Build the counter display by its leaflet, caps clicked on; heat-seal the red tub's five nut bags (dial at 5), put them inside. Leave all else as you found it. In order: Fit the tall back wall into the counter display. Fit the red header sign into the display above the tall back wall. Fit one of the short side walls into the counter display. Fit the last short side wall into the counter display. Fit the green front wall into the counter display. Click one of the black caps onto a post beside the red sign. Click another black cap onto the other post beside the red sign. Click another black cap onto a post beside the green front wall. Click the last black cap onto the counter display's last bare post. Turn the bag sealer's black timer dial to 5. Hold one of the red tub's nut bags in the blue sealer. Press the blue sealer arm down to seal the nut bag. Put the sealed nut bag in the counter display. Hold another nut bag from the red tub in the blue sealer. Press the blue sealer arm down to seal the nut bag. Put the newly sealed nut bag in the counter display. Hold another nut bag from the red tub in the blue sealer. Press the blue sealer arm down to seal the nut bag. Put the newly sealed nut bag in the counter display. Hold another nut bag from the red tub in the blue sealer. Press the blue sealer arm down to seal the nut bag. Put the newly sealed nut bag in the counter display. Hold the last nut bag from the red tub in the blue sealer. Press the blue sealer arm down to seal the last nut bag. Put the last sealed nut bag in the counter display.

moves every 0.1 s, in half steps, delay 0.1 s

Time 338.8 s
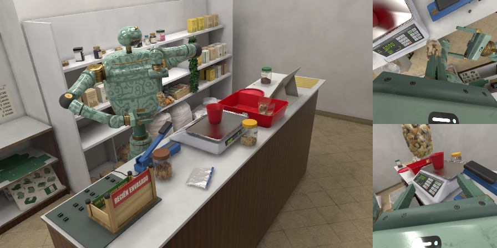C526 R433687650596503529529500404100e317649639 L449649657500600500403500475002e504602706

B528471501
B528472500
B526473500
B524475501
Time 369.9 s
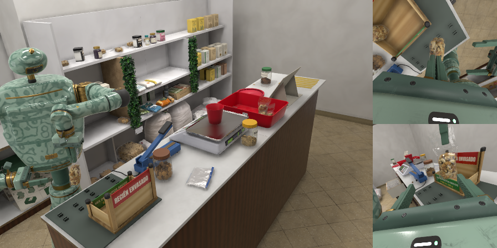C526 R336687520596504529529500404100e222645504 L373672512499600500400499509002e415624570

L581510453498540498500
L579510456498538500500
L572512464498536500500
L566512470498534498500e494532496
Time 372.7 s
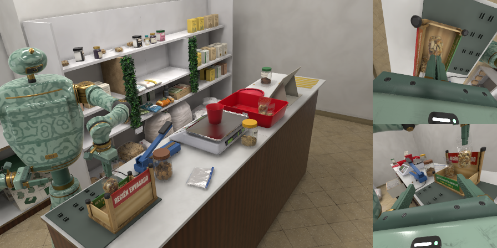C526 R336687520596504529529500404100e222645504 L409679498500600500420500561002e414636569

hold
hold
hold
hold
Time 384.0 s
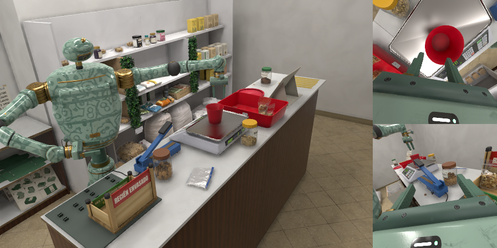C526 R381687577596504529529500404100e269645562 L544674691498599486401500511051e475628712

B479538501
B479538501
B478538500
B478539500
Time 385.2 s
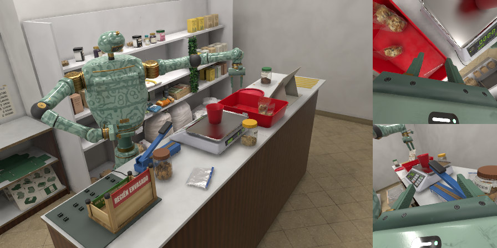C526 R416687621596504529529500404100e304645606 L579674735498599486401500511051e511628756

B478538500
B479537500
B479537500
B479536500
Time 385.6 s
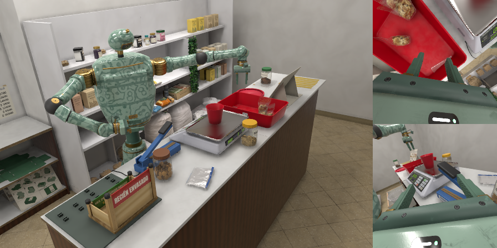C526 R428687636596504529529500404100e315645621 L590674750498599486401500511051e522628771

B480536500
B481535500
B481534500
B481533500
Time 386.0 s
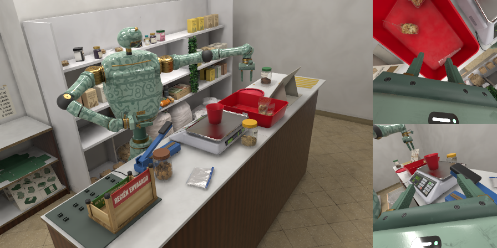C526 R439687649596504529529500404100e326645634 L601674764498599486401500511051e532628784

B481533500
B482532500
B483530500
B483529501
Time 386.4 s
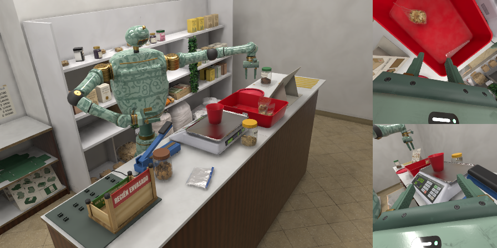C526 R448687662596504529529500404100e336645646 L611674776498599486401500511051e542628796

B484528501
B485527500
B486526500
B486525500
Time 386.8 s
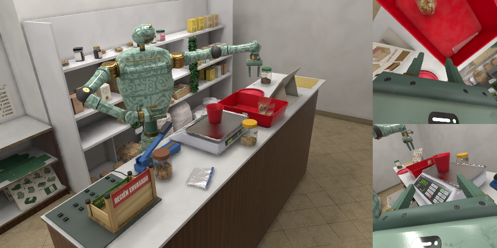C526 R457687672596504529529500404100e344645657 L619674787498599486401500511051e550628807

B487523500
B488521500
B488520500
B489519500
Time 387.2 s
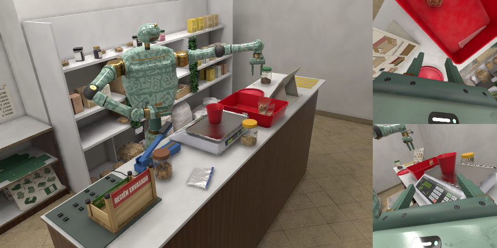C526 R464687681595504529529500404100e351645665 L626674796498599486401500511051e557628815

B490517500
B491516500
B492514500
B493512500
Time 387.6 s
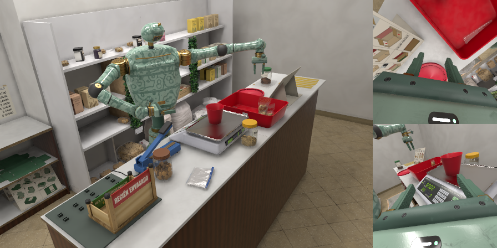C526 R469687687596504529529500404100e355645671 L631674802498599486401500511051e561628822

B494511500
B495510500
B496508500
B497506500
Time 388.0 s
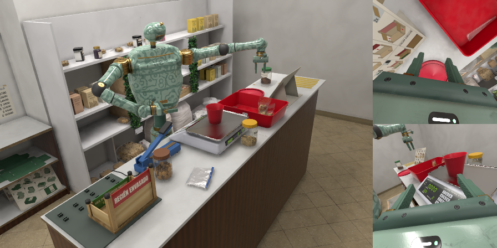C526 R472687692595504529529500404100e358645675 L634674806498599486401500511051e564628825

B497504500
hold
hold
hold
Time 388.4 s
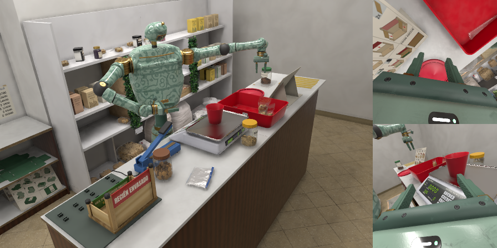C526 R473687693596504529529500404100e359645676 L635674808498599486401500511051e565628826

hold
hold
hold
L493498476498504498500
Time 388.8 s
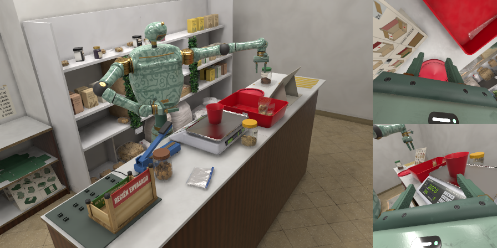C526 R473687693595504529529500404100e359645676 L635674807498599486401500511051e565628826

L487498447498510496500
L480500423498514492500
L477500409496516492500
L476498402496518492500
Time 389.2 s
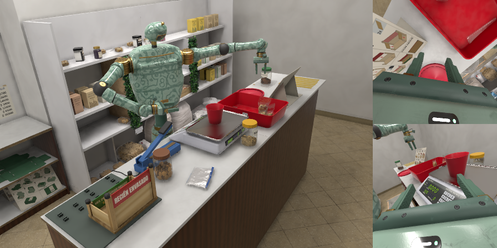C526 R473687693595504529529500404100e359645676 L632674795501599485402504518051e564628828

L476498400494518492500
L476500400494518492500
L476500402496518492500
L476498402496518492500
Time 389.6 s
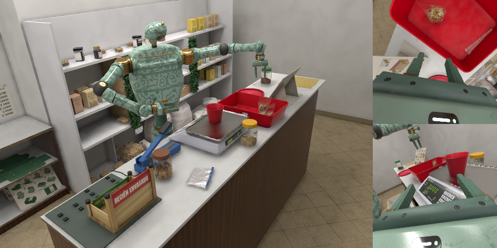C526 R473687693595504529529500404100e359645676 L628674774505598482405511531051e566629824

L476498400494516492500
L476498400494516492500
L476498402497518490500
L476498402497518490500
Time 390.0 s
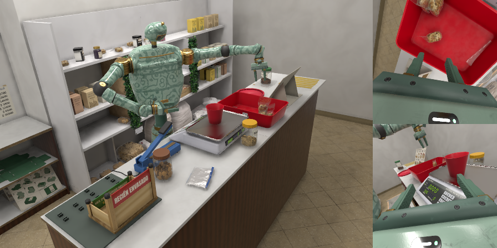C526 R473687693596504529529500404100e359645676 L623674753509597479411517542051e569630815

L476500400494518492500
L476500402494516492500
L477498409496516492500
L482498427496514492500e507500452
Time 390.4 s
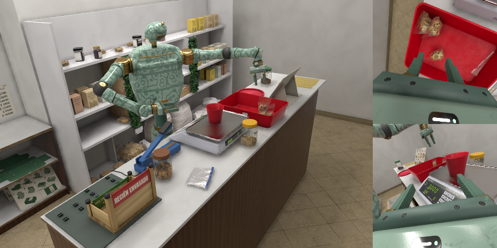C526 R473687693596504529529500404100e359645676 L618674732512596475418524552051e571633803

L487498447496510494500
L492498473
hold
hold
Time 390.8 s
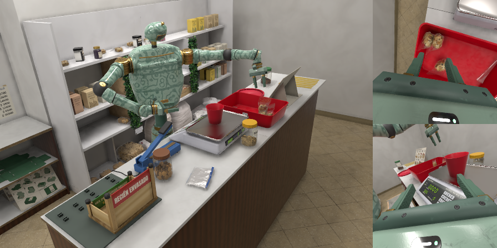C526 R473687693595504529529500404100e359645676 L616674723514595472422528557051e571633799

hold
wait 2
L500498502
hold
hold
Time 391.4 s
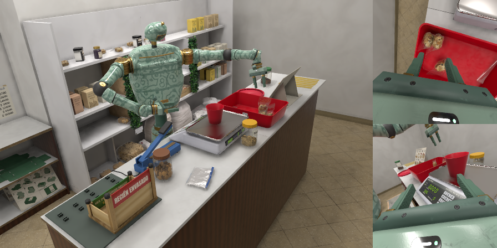C526 R473687693595504529529500404100e359645676 L616674723514595472422528557051e571633799

L500500502
hold
hold
L505526490500502500500
L511556481500504500500
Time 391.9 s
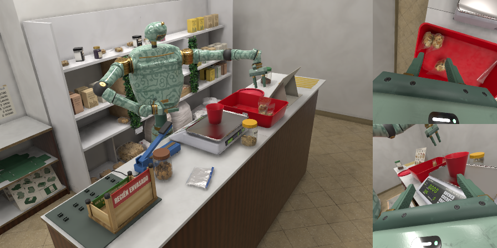C526 R473687693595504529529500404100e359645676 L616675722514595472423528557051e571633799

L518582473500506500500
L520594469500506500500
L516592473500504500500
L511584479500504498500
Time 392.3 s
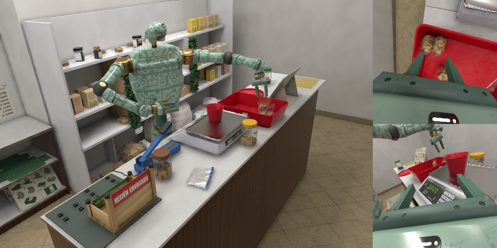C526 R473687692596504529529500404100e359645676 L620694716512595472425527560051e571640790

L505574482
L501568486
L501560488
L500550492
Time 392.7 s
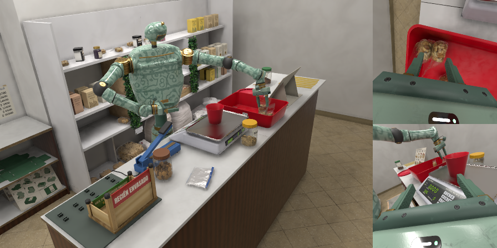C526 R473687693596504529529500404100e359645676 L621709713512595472426527561051e569646784

L498528496
hold
hold
L500498500500500500460
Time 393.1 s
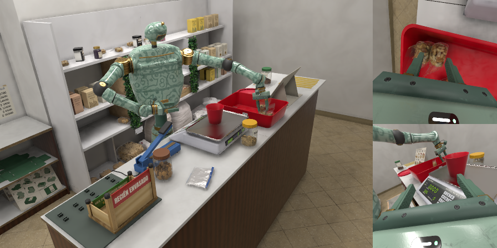C526 R473687693596504529529500404100e359645676 L621712713513595472426528561051e569647783

L500500500500500500460
L500500500500500500460
L500498502500500500485
hold
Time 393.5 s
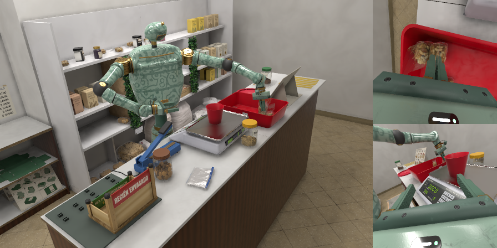C526 R473687693595504529529500404100e359645676 L621713713512595472426527561002e568647783

hold
hold
hold
L498496500
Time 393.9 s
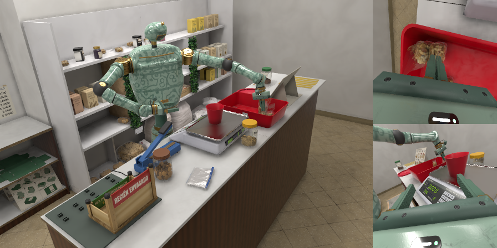C526 R473687693595504529529500404100e359645676 L621712713512595472426527561002e568647783

L496482504
L492462508500500502500
L485436511504500504500
L481416517508500508500
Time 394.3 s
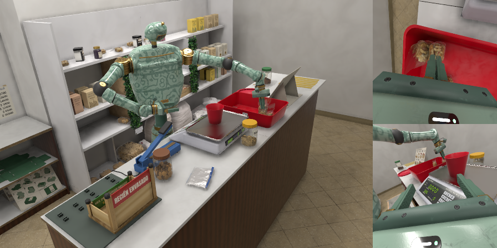C526 R473687693595504529529500404100e359645676 L619705714511596473425526561002e570644786

L477402521509500511500e507456514
L475398521509500513500
L479412519507500510500
L483436513506500508500
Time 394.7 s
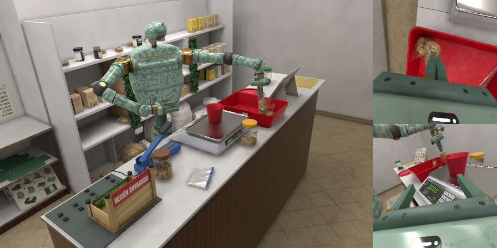C526 R473687693595504529529500404100e359645676 L614685718504598478423517562002e571636789

L492466508506500504500
hold
hold
hold
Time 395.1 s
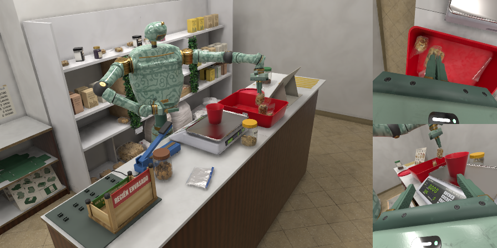C526 R473687693595504529529500404100e359645676 L613681719502598481423514562002e571635788

hold
hold
L486470501502498502500
L472442502504496504500
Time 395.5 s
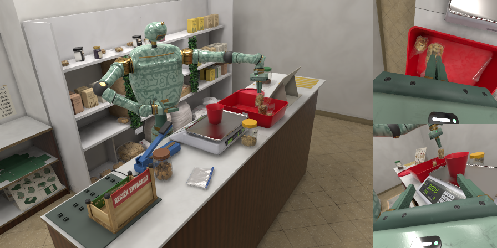C526 R473687692595504529529500404100e359645676 L612678719501598482422512562002e571634788

L462418506506494508500
L454406505507492510500
L444404503507490510500
L432412498509490511500
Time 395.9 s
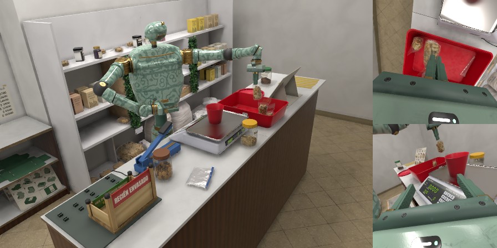C526 R473687693595504529529500404100e359645676 L601659719496599486418505557002e571628788

L418428493508484508500
L406444489504478506500
L397466484502476504500
L393484482502476504500
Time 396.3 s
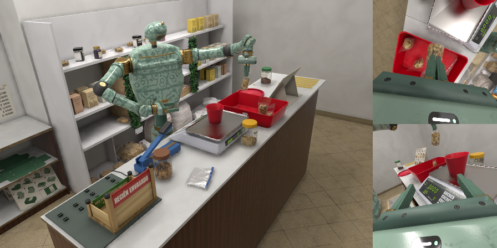C526 R473687693595504529530500404100e359645676 L584650716495599487411501546002e571622788

L391496478500474504500
L391498478500474502500
L391500478500476502500
L389498478500476502500
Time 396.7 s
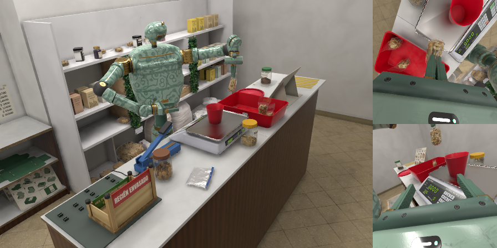C526 R473687693595504529529500404100e359645676 L559649711497599486404501528002e570620786

L389500478500476502500
L391498478500474502500
L391500478500474502500
L391500478500476502500
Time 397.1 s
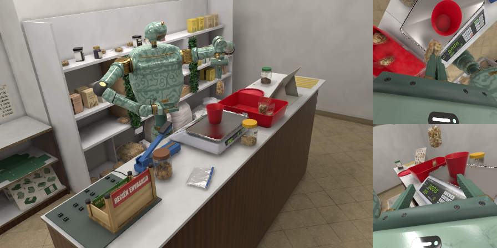C526 R473687693595504529529500404100e359645676 L537649706500599486401501510002e568615777

L391500478500476502500
L391498478500476502500
L391498480500476502500
L391498480500474502500
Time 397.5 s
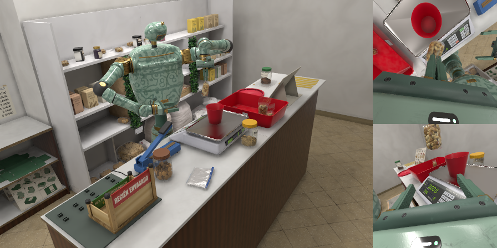C526 R473687693595504529529500404100e359645676 L514649701502599487400501493002e561608764

L391498478498474502500
L395498478498476502500
L415500483500482502500
L439500488500486502500
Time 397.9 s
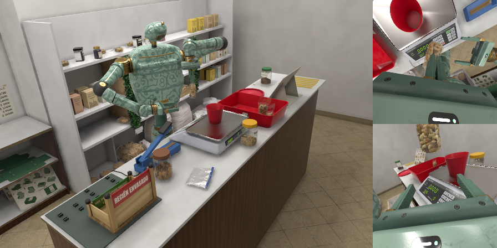C526 R473687692595504529529500404100e359645676 L496649697504599487402501478002e549600751

L468500494
L490498499
hold
hold
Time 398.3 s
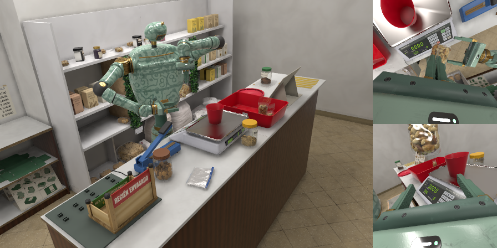C526 R473687693595504529529500404100e359645676 L492649696503599487403500475002e546599748

hold
B500499500
B502496500
B506489500
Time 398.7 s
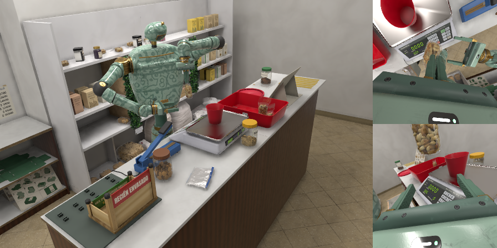C526 R472687692595504529529500404100e359645676 L492649696503599487403500475002e546599748

B510482500
B514475500
B517469500
B520463500
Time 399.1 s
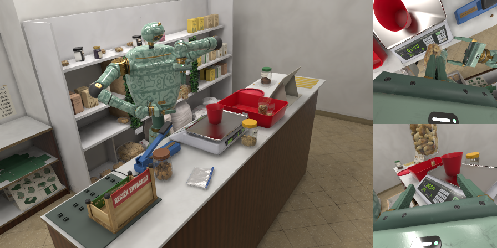C526 R465687683596504529529500404100e351645667 L484649687503599487403500475002e539599739

B523458500
B526454500
B527452499
B528450499
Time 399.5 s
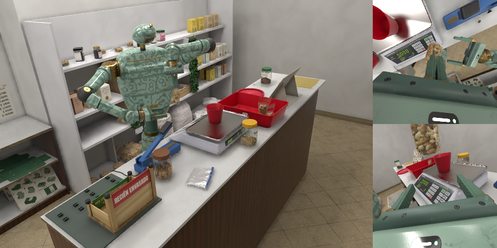C526 R451687666596504529529500404100e338645650 L471649670503599487403500475002e525599722

B528448500
B528448500
B528449500
B527451500
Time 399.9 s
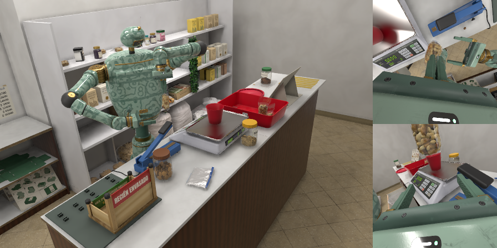C526 R436687647596504529529500404100e322645631 L455649650504599487403500475002e510599702

B525455500
B523459499
B520463500
B517469500
